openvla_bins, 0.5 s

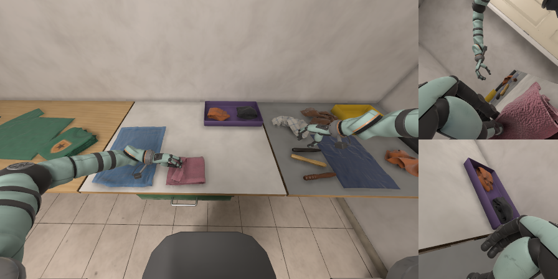R 414 9 604, -1 64 77, -51 -67 54, 32, tips 13 17 104, 17 61 105, 3 62 105. L -140 120 637, 66 49 57, -76 44 48, 2, tips 12 -32 104, 18 -45 106, 2 -47 107. Base. Head 0 45. Camera 1437, 0 -66 -75

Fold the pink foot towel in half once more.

128 128 128 128 128 128 101 128 128 128 128 128 128 128 128 128 120 134 134 128 130 126 0 128 128 128 128 128 128 128 128 128 128 128 128 128 128
